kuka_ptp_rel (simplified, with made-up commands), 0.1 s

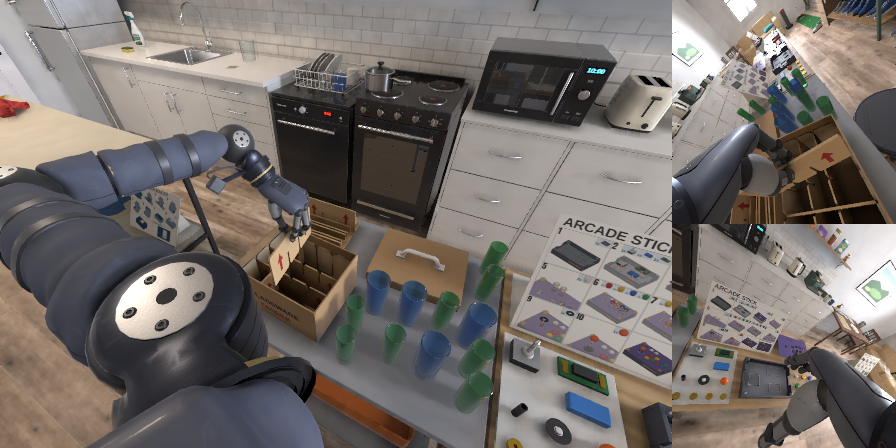R joints 109 57 -68 122 -95 101 -118, 451 -217 1270, 0 0 -100, 100 0 0, 96, tips 15 -12 123, 21 106 124, 4 106 125, -13 107 122, -28 104 102. L joints 90 117 -96 107 123 -69 -71, 289 505 1026, 0 0 -100, -59 81 0, 0, tips 15 -38 125, 25 -52 126, 7 -54 125, -10 -42 57, -21 -41 52. Torso joints 756. Base. Head 54 42. Camera 99 68 1474, 43 60 -67, 81 -58 0

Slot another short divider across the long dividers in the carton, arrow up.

L: PTP_REL {A1 -0.21, A2 0.26, A3 -0.70, A4 0.45, A5 -0.37, A6 1.65, A7 0.93}
